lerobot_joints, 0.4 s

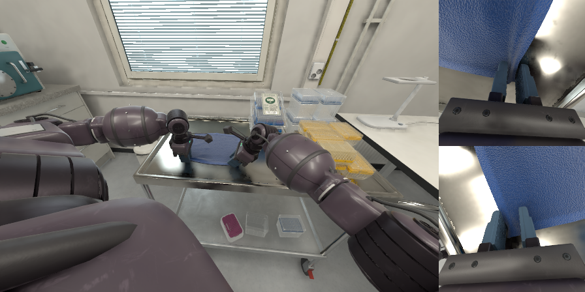R joints 98 -8 -62 49 -94 66 -56, 558 367 872, -23 50 -84, 84 54 9, 23. L joints -16 73 27 126 70 -86 -22, 423 511 865, 7 6 -100, -71 -70 -9, 16. Torso joints 151. Camera 236 67 1267, 51 62 -60, 77 -64 0
{"right_j1.pos": 98.1, "right_j2.pos": -8.2, "right_j3.pos": -62.0, "right_j4.pos": 48.7, "right_j5.pos": -93.9, "right_j6.pos": 66.3, "right_j7.pos": -55.9, "right_grip.pos": 25, "left_j1.pos": -15.5, "left_j2.pos": 73.1, "left_j3.pos": 27.2, "left_j4.pos": 126.0, "left_j5.pos": 69.9, "left_j6.pos": -86.0, "left_j7.pos": -22.1, "left_grip.pos": 17, "t1.pos": 151.3}

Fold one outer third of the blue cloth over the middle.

{"right_j1.pos": 98.2, "right_j2.pos": -8.3, "right_j3.pos": -62.0, "right_j4.pos": 48.4, "right_j5.pos": -94.0, "right_j6.pos": 66.1, "right_j7.pos": -56.1, "right_grip.pos": 0, "left_j1.pos": -15.5, "left_j2.pos": 73.0, "left_j3.pos": 27.0, "left_j4.pos": 125.9, "left_j5.pos": 69.6, "left_j6.pos": -85.7, "left_j7.pos": -22.2, "left_grip.pos": 7, "t1.pos": 150.9}
